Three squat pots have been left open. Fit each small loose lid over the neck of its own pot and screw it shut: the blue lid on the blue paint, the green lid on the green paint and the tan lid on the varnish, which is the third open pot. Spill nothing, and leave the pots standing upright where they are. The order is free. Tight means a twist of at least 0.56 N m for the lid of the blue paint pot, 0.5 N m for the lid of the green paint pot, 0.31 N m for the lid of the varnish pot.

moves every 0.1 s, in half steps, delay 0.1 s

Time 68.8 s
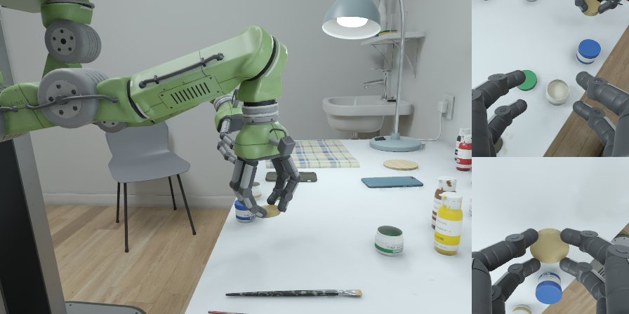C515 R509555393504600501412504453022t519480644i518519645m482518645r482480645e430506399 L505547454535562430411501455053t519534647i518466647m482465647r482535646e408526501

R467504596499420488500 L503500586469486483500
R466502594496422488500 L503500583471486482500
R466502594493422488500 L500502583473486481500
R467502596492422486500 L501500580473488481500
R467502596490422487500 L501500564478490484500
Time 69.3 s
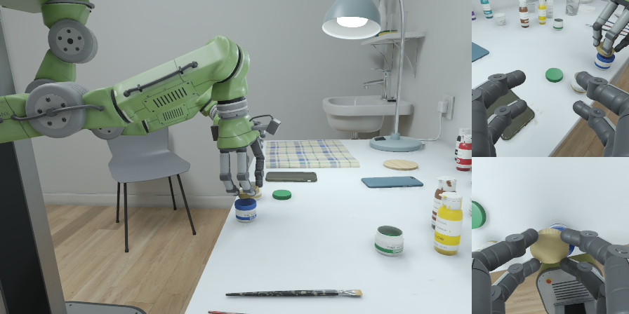C515 R501556418514599503466508406022t519480644i518519645m482518645r482480645e417511409 L507545477552535422417500445053t519534647i518466647m482465647r482535646e400532505

R466502591490426487500 L501500544484492489500
R475500572493440490500 L500500523
R482500549494458492500t499512495i501479491m501481491r501522490
R489500526498478497500i501479491m501481491r501522490
Rt499512496i501479492m501480492r501522491
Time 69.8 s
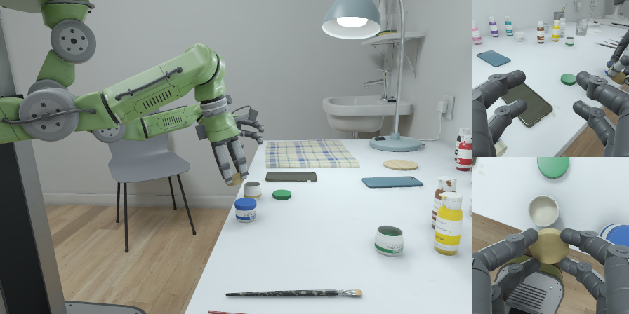C515 R495556439522597505524500403022t519480644i518519645m482518645r482480645e409514415 L507545488558521421420500440053t519534647i518466647m482465647r482535646e400534507

Ri501479491m501480492r501522490
Ri501479491m501480492r501522490
Ri501479491m501481491r501522490
Ri501479491m501481491r501522490
R499498496i501479491m501481491r501522490
Ri501479491m501481491r501522490 L498496497
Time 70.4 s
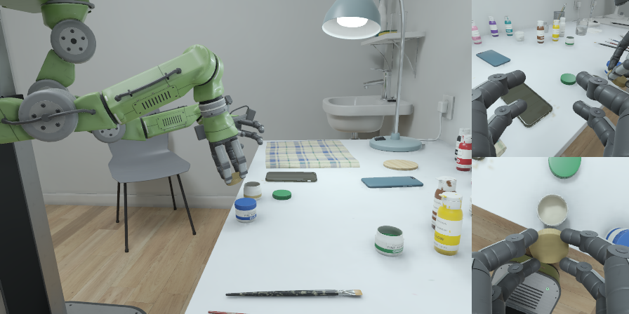C515 R494557440521597506527500404022t519480645i518518645m482518645r482480645e409514415 L507545487558521422420500440053t519534647i518466647m482465647r482535646e399534507

Ri501479491m501481491r501522490
Ri501479491m501480491r501522490
Ri502479491m502480491r502522490
Ri502479491m502480491r502522490
R503498485503510500500i502479491m502480491r502522490
R511500461505530504500i502479491m502480491r502522490
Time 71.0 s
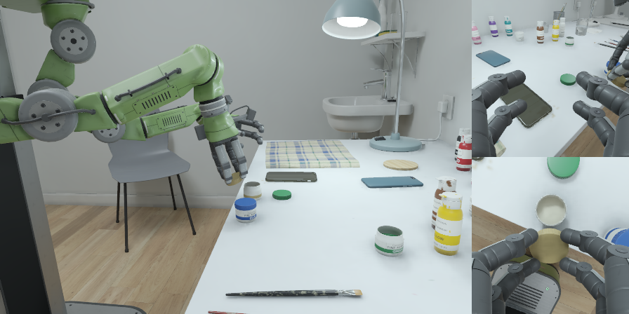C515 R495557440521597506527500404022t519480645i518518645m482518645r482480645e409514415 L507545487558521422420500440053t519534647i518466647m482465647r482535646e399534507

R519500433507552510500i502479492m502480491r502522490
R526500412511570514500i502479492m502480491r502522490
R530500401511580514500i502479492m502480491r502522490
R531500396508584514500i502479492m502480491r502523490
R531500396508584514500i502479491m502480491r502523490
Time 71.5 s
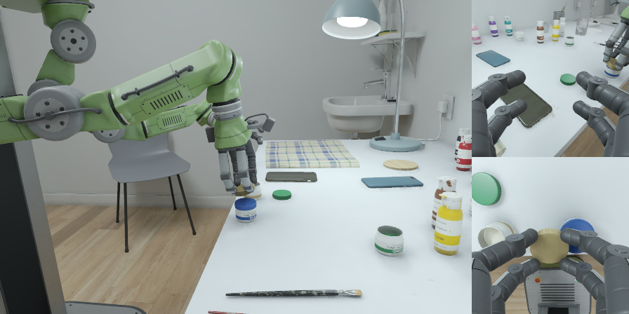C515 R501557420514599504471508405022t519480645i518518645m482518645r482480645e416512410 L507545487558521422420500440053t519534647i518466647m482465647r482535646e399534507

R532498397505584514500i502479491m502480491r502523490
R532500397503584513500i502479491m502480491r502523490
R531500398501584512500i502479491m502480491r502523490
R529508400500582510500i502479491m502480491r502523490e550474457
R526524409499574508500i502479491m502480491r502523490
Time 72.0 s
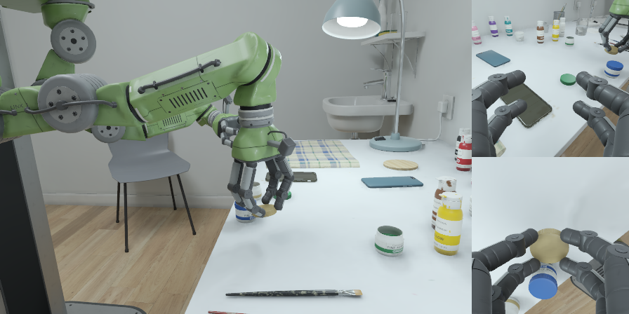C515 R509558393504600502412504452022t519480645i518518645m482518645r482480645e430507399 L507545487558521422420500440053t519534647i518466647m482465647r482535646e399534507

R519538433498556507500i502479491m502480491r502523490
R508546468i502479491m502480491r502523490
R501540494499506498500i502479491m502480491r502523490
R497528502i502479492m502480491r502523490
R497514502t499506498i501489496m501490496r501512495
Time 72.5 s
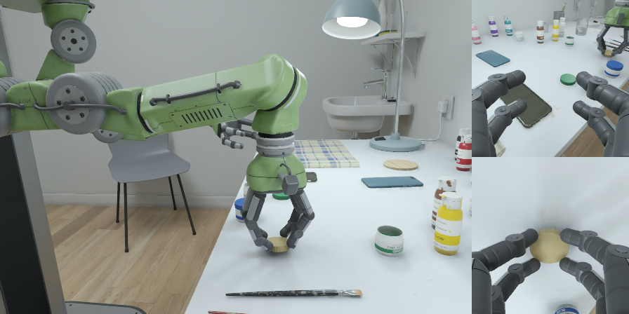C515 R513567381499600501401500483022t519480645i518518645m482518645r482480645e437507393 L507545487558521422420500440053t519534647i518466647m482465647r482535646e399534507

Rt500499500i500499500m500499500r500501500
Ri500501500m500501500r500499500
Rt500499500i500502500m500502500r500498500
Rt500499500i500502500m500503500r500497500
Rt500498500i500502500m500504501r500496501
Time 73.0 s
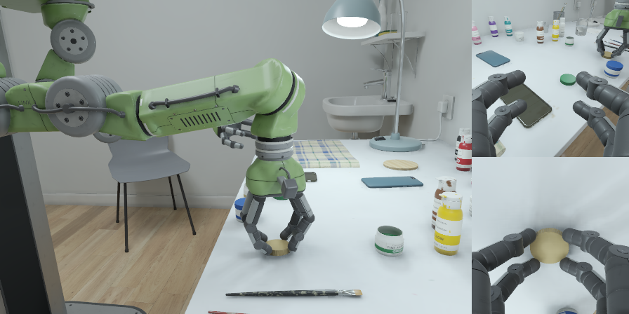C515 R513568381500600500402500483027t519478645i518521645m482518645r482480645e436508393 L507545487558521422420500440053t519534647i518466647m482465647r482535646e399534507

Rt500490501i500511501m500514502r500488502
Rt499486501i500515501m500518502r500485502
Rt499490501i500511501m500513501r500489501
Rt499496500m500506500r500495500
Ri500501500m500501500
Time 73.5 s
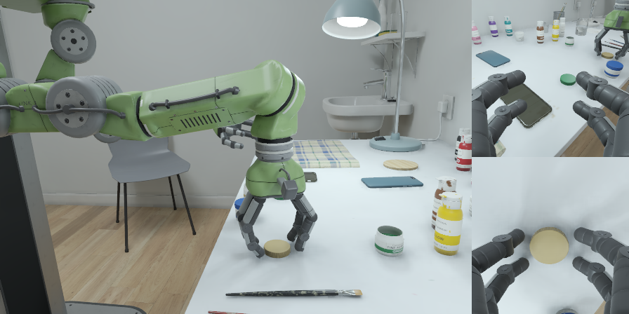C515 R513569381500600500402500483052t518465646i518534646m482534646r482466647e436508393 L507545487558521422420500440053t519534647i518466647m482465647r482535646e399534507

Rt500501500
R497484500
R497460500
R499444498
R498444501
R498460501
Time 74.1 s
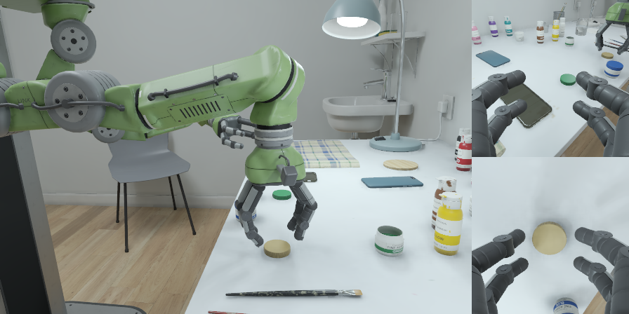C515 R513562381500600500402500482052t518466646i518534646m482535646r482466646e436505393 L507545487558521422420500440053t519534647i518466647m482465647r482535646e399534507

R497480500
hold
hold
hold
R498512501i500499500m500499500r500501500
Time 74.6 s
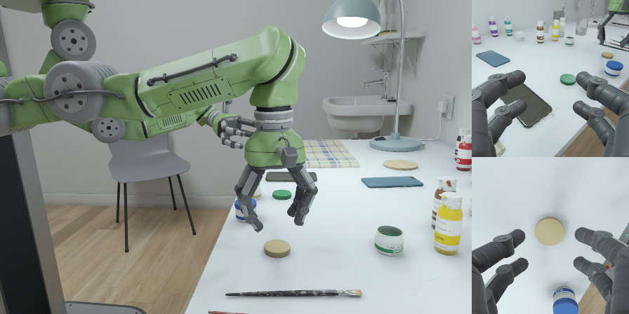C515 R513557381500600500402500482052t518466646i518534646m482535646r482466646e437502393 L507545487558521422420500440053t519534647i518466647m482465647r482535646e399534507

R500526500t500505500i500491499m500491499r500509499
R499538498t500502500i500498500m500498500r500502500
R499542498t500504500i500494499m500494499r500506499
R497538500t500500501i500502501m500501501r500499501
R497528500t500502500i500498500m500498500r500502500
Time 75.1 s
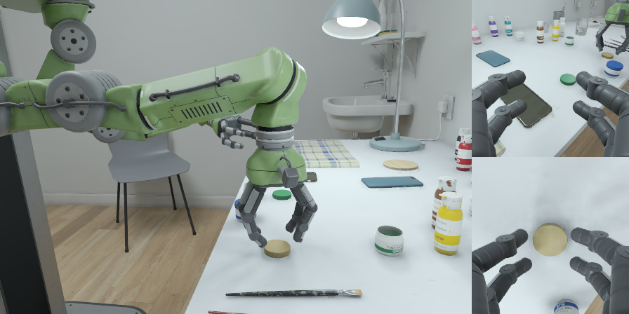C515 R513565381500600500402500483043t518470646i518529646m482529646r482471646e437506393 L507545487558521422420500440053t519534647i518466647m482465647r482535646e399534507

R497520500t500501500i500499500
R497516500t500506498i500491498m500491498r500509498
R497512500t500502500i500499500m500498500r500502500
R497508500t500504499i500495499m500495499r500505499
Rt500510498i500486497m500486497r500514497
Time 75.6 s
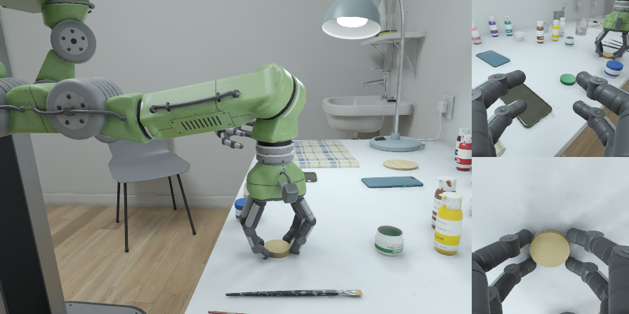C515 R513570381500600500402500483035t518474646i518525645m482525645r482475645e437509393 L507545487558521422420500440053t519534647i518466647m482465647r482535646e399534507

Rt500518494i500475491m500476491r500524491
Rm500477491r500523491
Rt500508498i500488496m500489496r500514496
Rt500511496i500482493m500483494r500519493
Rt500513495i500479492m500480492r500522491
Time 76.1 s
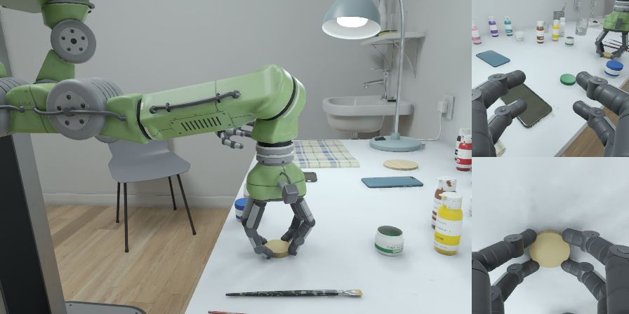C515 R513570381500600500402500483025t519479645i518520645m482519644r482479645e437509393 L507545487558521422420500440053t519534647i518466647m482465647r482535646e399534507

Rt500514495r500523491
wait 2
R497472500
R495444504500498500500
R491424522500482497500
R482430549501460494500
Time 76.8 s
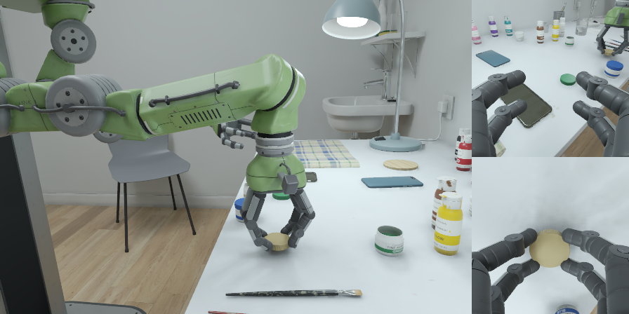C515 R513565381500600500402500482024t519479645i518520644m482519644r482480645e436507393 L507545487558521422420500440053t519534647i518466647m482465647r482535646e399534507

R472454579501436492500
R464486601500418490500
R461502610496408488500
R462502612495406486500e444518545 Le503502500
R461502610495408486500e448516540
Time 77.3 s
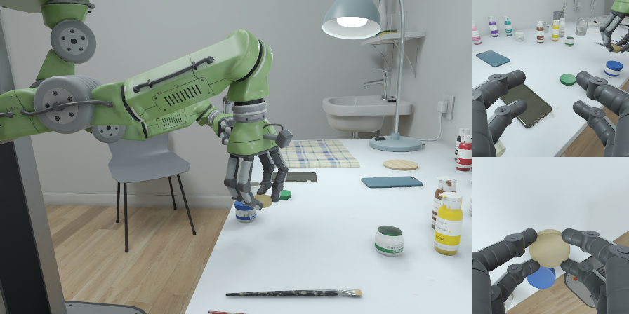C515 R506556402508600502429507430024t519479645i518520644m482519644r482480645e425509403 L507545487558521422420500440053t519534647i518466647m482465647r482535646e399534507

R461502610493408485500e450516536
R461504610491408484500e451514535 Le500500500
R463502606489412486500
R469502584490430487500
R477502558493450490500
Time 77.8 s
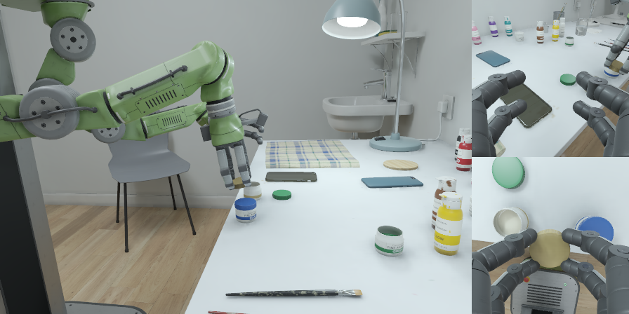C515 R497556431519598505504504400024t519479645i518520644m482519644r482480645e412512413 L507545487558521422420500440053t519534647i518466647m482465647r482535646e399535507

R487500530496474495500t499513495i501478491m501480492r501523491
hold
R499500498501500502500
hold
hold
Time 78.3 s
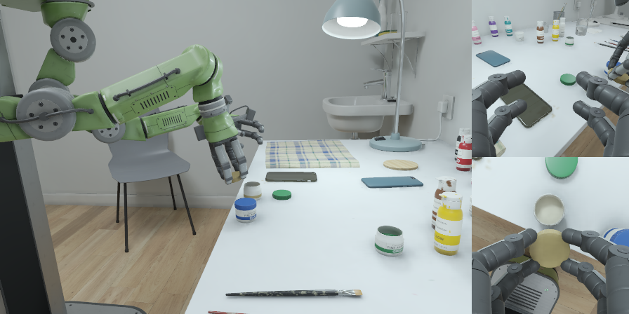C515 R495557439522597506528500404024t519479645i518520644m482519644r482480645e408513415 L507545487558521422420500440053t519534647i518466647m482465647r482535646e399535507

R506500501i501478491m501480492r501522491
R515502503i501478491m501480492r501522491
R526506508i501478491m501480492r501523491
R529508508i501478491m501480492r501523491
R524506509i501478491m501480492r501523491
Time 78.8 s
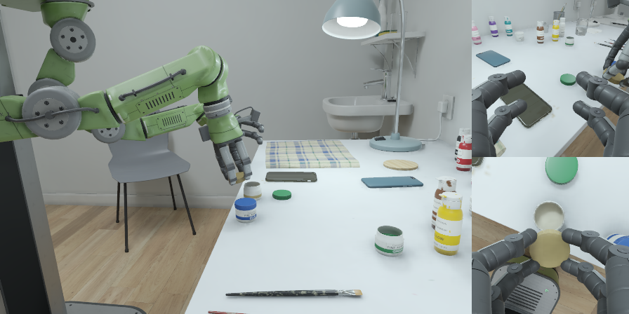C515 R498558440521597506527500404024t519479645i518520644m482519644r482480645e412513416 L507545487558521422420500440053t519534647i518466647m482465647r482535646e399535507

R516504505i501478491m501480492r501523491
R508508501i501478491m501480492r501523491
R504512499i502478491m502480492r502523491
R506508501i502478491m502480492r502523491
R508502501i502478491m502480492r502523491
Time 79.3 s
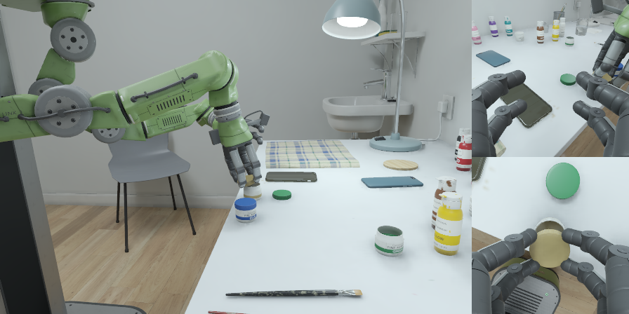C515 R502560441521598506527500404024t519479645i518520644m482519644r482480645e416512417 L507545487558521422420500440053t519534647i518466647m482465647r482535646e399535507

R510498503i502478491m502480492r502523491
R510498503i502478491m502480492r502523491
R510500503498500507500i502478491m502480492r502523491
R508502501495500516500i502478491m502480492r502523491
R508500501495500519500i502478492m502480493r502523491
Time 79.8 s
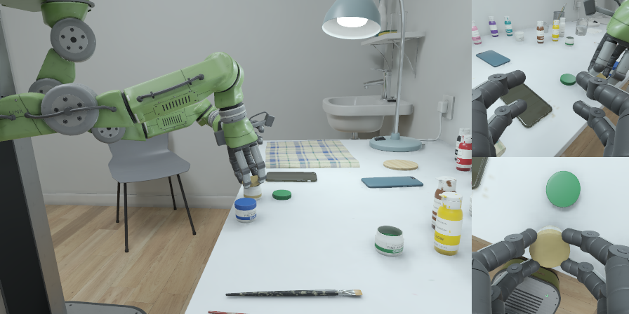C515 R505561442520598505527500404024t519479645i518520644m482519644r482480645e419511418 L507545487558521422420500440053t519534647i518466647m482465647r482535646e399535507

R507500502495500519500i502478492m502480493r502523491e548472514
R504502502495500519500i502478491m502480492r502523491e545478513
R503502500496500518500t499513495i502478491m502480492r502522491 Le500498500
R502502499497500510500i502478491m502480492r502523491e528490507 Le501490502
R499504498i502478491m502480492r502523491
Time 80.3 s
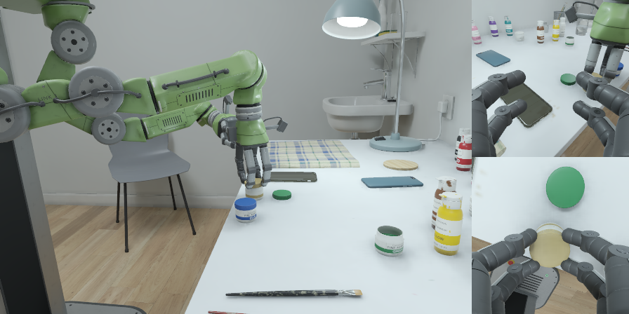C515 R507562443502600501527500404024t519479645i518520645m482519645r482480645e431503421 L507545487558521422420500440053t519534647i518466647m482465647r482535646e399535507

R494506499500500500500i502478491m502480492r502523491
Ri502478491m502480492r502522491
Ri502478491m502480492r502522491
Ri502478491m502480492r502522491
R498504497t499517494i502473488m502475489r502527488
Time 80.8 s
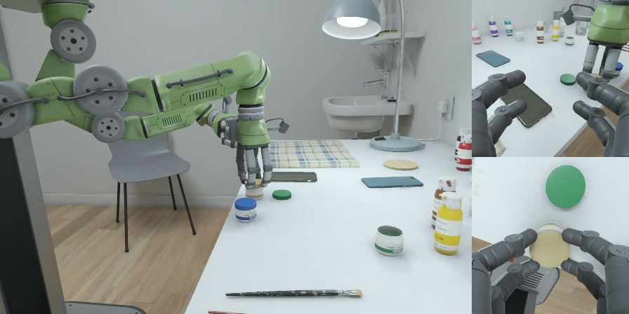C515 R507562443500600500527500404025t519479645i518520645m482519645r482480645e432504422 L507545487558521422420500440053t519534647i518466647m482465647r482535646e399534507

R496508498t499522491i502467483m502469484r502533483
R496514498500504500500t499523490i502466482m502468483r502534482
R496514498500524500500i502466482m502468483r502534482
R496514498500550500500i502466482m502468483r502534483
R496514498500578500500i502466482m502468483r502533483
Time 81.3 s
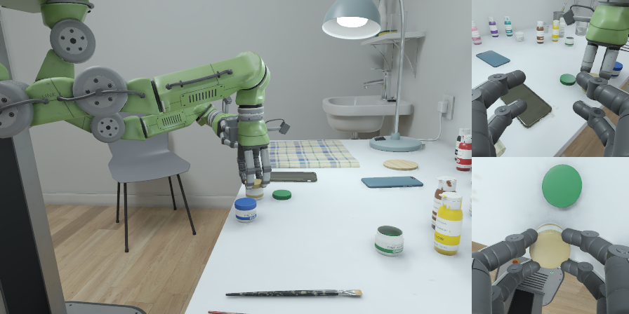C515 R507563443501600500516500401023t519480645i518519644m482519644r482480644e432504422 L507545487558521422420500440053t519534647i518466647m482465647r482535646e399534507

R497514500501598502500i502466482m502468483r502533483
R497514500500606503500i502466482m502468483r502533483
R496514498500608503500i502466482m502468483r502533483
R496514498500606500500i502466482m502468483r502533483
R496514498500606500500i502466482m502468483r502533483
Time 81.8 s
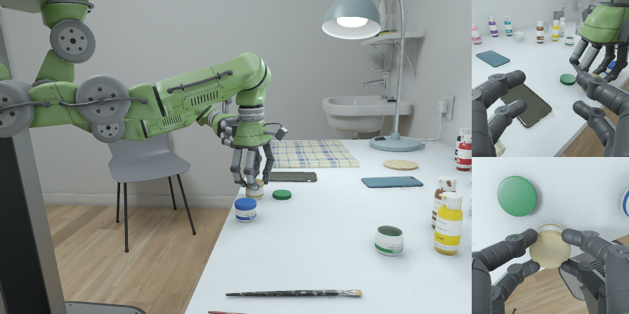C515 R507563443500600500434501425023t519480645i518519644m482519644r482480644e433508422 L507545487558521422420500440053t519534647i518466647m482465647r482535646e399534507

R497514500501606502500i502466482m502468483r502533483
R499514498500608503500i502466482m502468484r502533484
R498514497500608503500i502466482m502468484r502533483
R498514497498606501500i502466482m502468484r502533484
R498514497500606500500i502466482m502468484r502533484
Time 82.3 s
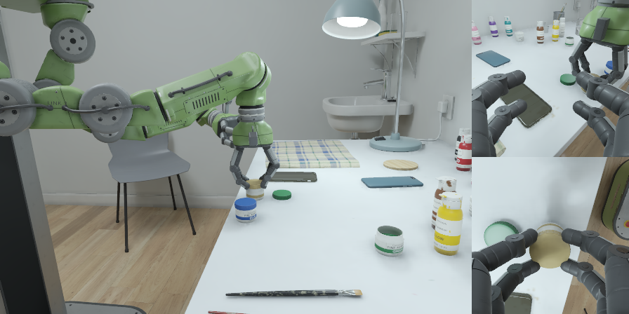C515 R507563443501600500400501509023t519480645i518519644m482519644r482480644e434512422 L507545487558521422420500440053t519534647i518466647m482465647r482535646e399534507

R498514497501608502500i502466482m502468484r502533484
R498514497501608502500i502466482m502468484r502534483
R498514497500608503500i502466482m503468483r502533483
R496514495500608503500i502466482m503468484r503533484
R496514495501608502500i503466482m503468484r503533484
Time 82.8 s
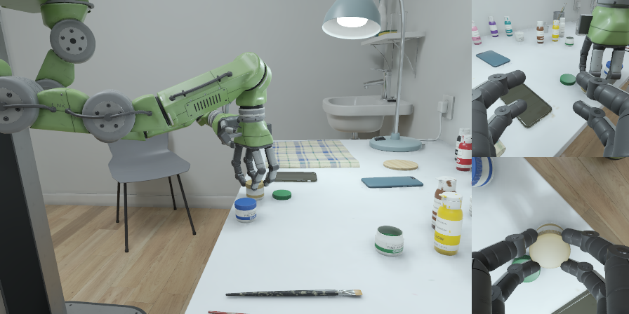C515 R507563443501600500450500587023t519480645i518519644m482518644r482480644e434516422 L507545487558521422420500440053t519534647i518466647m482465647r482535646e399534507

R496514495500608500500i503466482m503468484r503533484
R496514495501606502500i503466482m503468484r503533484
R496514495501606502500i503466482m503468484r503533484
R496514495501608502500i503466482m503468484r503533484
R495516496501608502500i503466482m503468484r503533484
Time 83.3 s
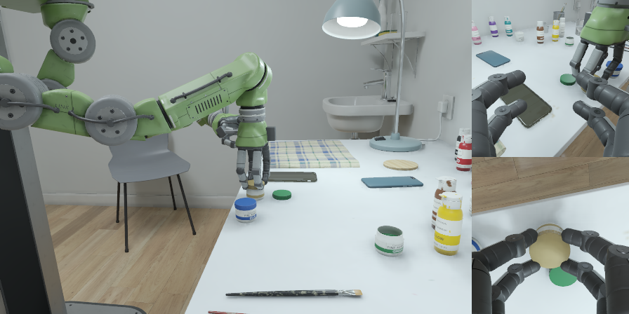C515 R508563443501600500542500591023t519480645i518519644m482518644r482481644e435519422 L507545487558521422420500440053t519534647i518466647m482465647r482535646e399534507

R494516495501604502500i503466482m503468484r503533484
R494514495501584502500i503466482m503468484r503533484
R495514496500558503500t499517493i502473488m502475489r502526489
R493506498498532501500t500506498i501490497m501491497r501509497
R494500499t500499500i500500501m500500501r500500501
